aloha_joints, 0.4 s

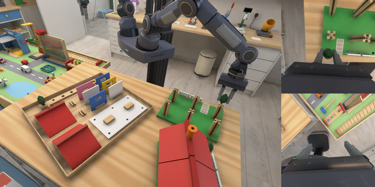R joints -9 6 -4 111 -21 67 14, 373 -242 1050, 0 0 -100, 0 -100 0, 110. L joints 85 41 -36 71 52 61 -102, -17 746 864, 23 13 -97, 51 -86 1, 30. Torso joints 527. Base. Camera 620 1011 1345, -40 -65 -65, -87 49 4
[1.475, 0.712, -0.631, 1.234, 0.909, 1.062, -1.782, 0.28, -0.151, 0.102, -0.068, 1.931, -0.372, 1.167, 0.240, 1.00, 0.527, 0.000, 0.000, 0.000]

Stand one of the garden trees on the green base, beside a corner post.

[1.508, 0.788, -0.598, 1.199, 0.939, 1.019, -1.807, 0.00, -0.151, 0.102, -0.069, 1.931, -0.372, 1.167, 0.240, 1.00, 0.527, 0.000, 0.000, 0.000]
